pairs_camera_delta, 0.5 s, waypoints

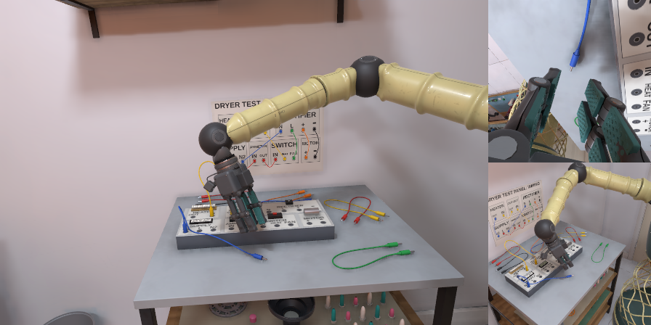R 19 153 814, 39 92 5, 55 -28 78, 33. Camera 499, -6 -95 -30

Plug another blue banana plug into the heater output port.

position x=+14 y=+33 z=+6 rotation rx=-0.5 ry=+0.2 rz=-0.5
